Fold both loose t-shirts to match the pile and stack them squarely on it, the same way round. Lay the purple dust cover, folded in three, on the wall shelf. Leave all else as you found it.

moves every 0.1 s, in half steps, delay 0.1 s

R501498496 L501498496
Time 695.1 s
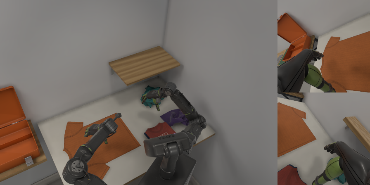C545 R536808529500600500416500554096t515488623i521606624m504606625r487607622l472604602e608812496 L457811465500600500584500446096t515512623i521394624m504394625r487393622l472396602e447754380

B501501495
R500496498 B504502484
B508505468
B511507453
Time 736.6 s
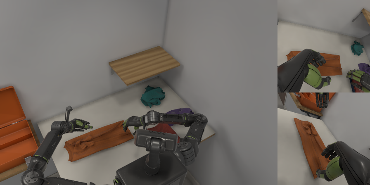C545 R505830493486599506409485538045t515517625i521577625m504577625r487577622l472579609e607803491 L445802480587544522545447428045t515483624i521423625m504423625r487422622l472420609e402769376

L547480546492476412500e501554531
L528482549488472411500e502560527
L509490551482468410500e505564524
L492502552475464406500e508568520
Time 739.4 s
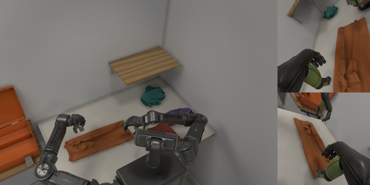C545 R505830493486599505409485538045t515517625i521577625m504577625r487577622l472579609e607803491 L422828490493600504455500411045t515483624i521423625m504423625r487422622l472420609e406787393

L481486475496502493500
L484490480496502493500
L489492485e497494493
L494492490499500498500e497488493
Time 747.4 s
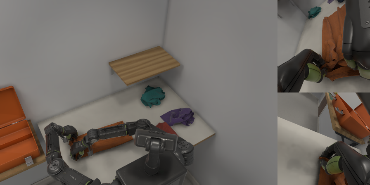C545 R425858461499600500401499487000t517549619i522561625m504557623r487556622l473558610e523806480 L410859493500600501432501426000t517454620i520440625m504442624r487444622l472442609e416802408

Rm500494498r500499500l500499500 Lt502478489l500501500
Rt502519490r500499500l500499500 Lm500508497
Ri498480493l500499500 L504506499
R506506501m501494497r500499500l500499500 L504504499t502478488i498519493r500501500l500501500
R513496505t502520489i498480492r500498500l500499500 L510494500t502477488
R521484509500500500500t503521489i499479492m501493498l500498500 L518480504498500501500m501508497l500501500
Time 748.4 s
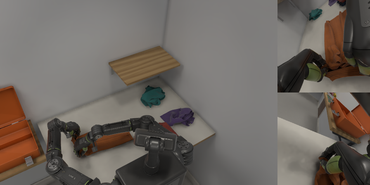C545 R432851465497600500401497486000t517548620i522561626m504555624r487553622l472555610e529804486 L415851496500600499432499426000t518454621i522440626m504444625r488447622l472445609e415799408

R543454520499498506500 L540452515498500501500
R545454521498498508500 L541452518498498501500i498521491m501508496r500501500l500501500
R548452523498498508500 L545452521498498501500t501475486
R550452524498498508500e553482527 L545452521497498503500e513468524
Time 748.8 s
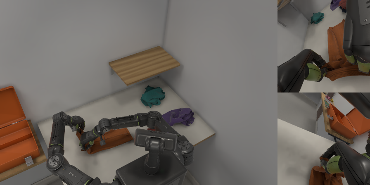C545 R441841469492600499402492485000t516549620i517561626m504555624r487552622l472554610e539801492 L423841500499600498433498426000t517454621i520440626m504444625r488448622l472446609e416794410

R550454522498498508500e556480525 L547454519497498503500
R550458522498498508500 L547456519497498503500
R552464524498498508500 L549464520497498503500
R552470524498498508500 L546470521498498501500
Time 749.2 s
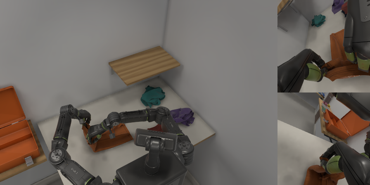C545 R451832474486599498402486483000t516549620i517561626m504555624r487552622l472554610e552798498 L433832504496600496434494425000t517454621i518440626m505444625r488448622l472446609e419788415

R552480524498498508500 L548482521498498501500
R552490524498498510500 L546490521497498503500
R552502524498496510500 L546500521497498503500
R552512522498496508500 L547510519498496501500
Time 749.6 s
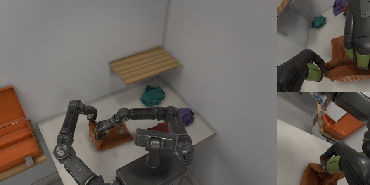C545 R462828480479598496404478482000t516549620i517561626m504555624r487552622l472554610e566798500 L443829509495600493436491424000t517454621i518440626m505444625r488448622l472446609e424785421

R552522524496498507500 L547522519498496501500
R552528524496498507500 L547530519497498503500e534502530
R554534525498496510500 L546534521497498503500
R552536522498496510500 L546534521498496501500
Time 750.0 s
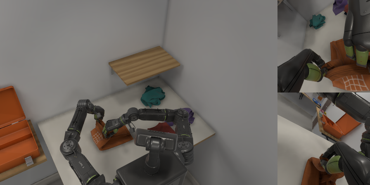C545 R473834485473596494406472480000t516549620i517561626m504555624r487552622l472554610e581803499 L453834514493599491437488423000t517454621i518440626m505444625r488448622l472446609e430786427

R552540522498496508500 L547540519498496501500
R548540521498498508500 L543538518497498503500
R546538521498498508500 L542538516497496503500
R545538521498498508500 L540538515
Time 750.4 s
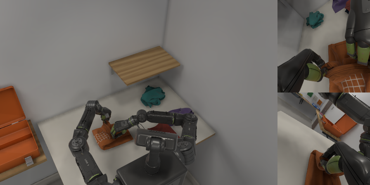C545 R485843491466593491409464478000t516549620i517561626m504555624r487552622l472554610e597809494 L464844520491599487440484421000t517454621i518440626m505444625r488448622l472446609e441790434

R543540518498498508500 L538538515498496501500
R540542515499498506500 L536540514497496503500
R532534514499498506500 L528534511
R522522509 L519524506500498502500
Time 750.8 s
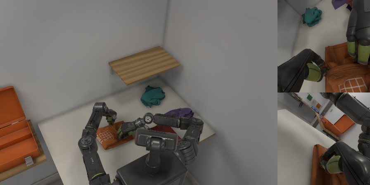C545 R494852495460591489412459478000t516549620i517561626m504555624r487552622l472554610e605813489 L471853523489598485442482420000t517454621i518440626m505444625r488448622l472446609e451794438

R511512505 L508512502
hold
hold
hold
